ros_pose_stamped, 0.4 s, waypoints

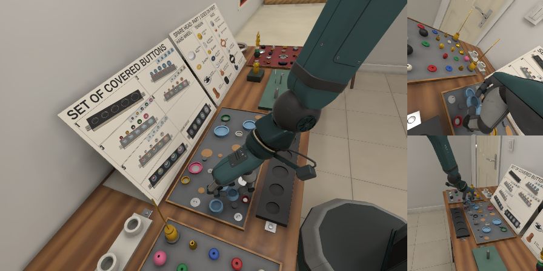R 413 445 44, 2 3 -100, 64 76 4, 13, tips 18 26 106, 17 65 108, 6 43 66. Camera 253 643 474, 55 -49 -68, -74 -67 -12
pose: {position: {x: 0.4127, y: 0.4449, z: 0.0444}, orientation: {x: 0.344, y: 0.939, z: 0.017, w: 0.005}}
gripper: {position: 0.0133}
thumb: {thumb_x: 0.0176, thumb_y: 0.0262, thumb_z: 0.1064}
index: {index_x: 0.0173, index_y: 0.0655, index_z: 0.1081}
middle: {middle_x: 0.0061, middle_y: 0.0435, middle_z: 0.0665}

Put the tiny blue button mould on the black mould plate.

pose: {position: {x: 0.3475, y: 0.4090, z: 0.0427}, orientation: {x: 0.318, y: 0.948, z: 0.015, w: 0.001}}
gripper: {position: 0.0105}
thumb: {thumb_x: 0.0174, thumb_y: 0.0274, thumb_z: 0.1056}
index: {index_x: 0.0175, index_y: 0.0623, index_z: 0.1071}
middle: {middle_x: 0.0061, middle_y: 0.0435, middle_z: 0.0663}
